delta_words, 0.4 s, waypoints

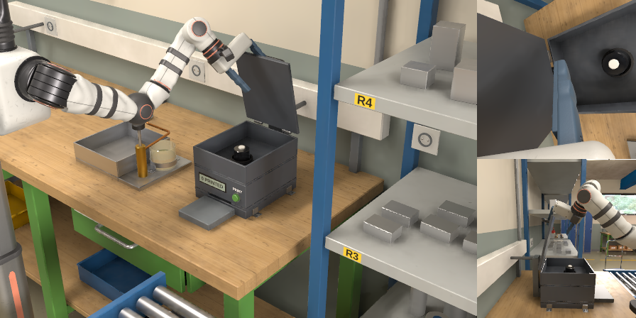R 14 675 1731, 65 75 -12, -59 41 -69, 96. Camera 1018, -1 46 89, 100 1 0

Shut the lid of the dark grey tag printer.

R left 54 down 58 near 64 tipaway 10 cw 1 tipright 8
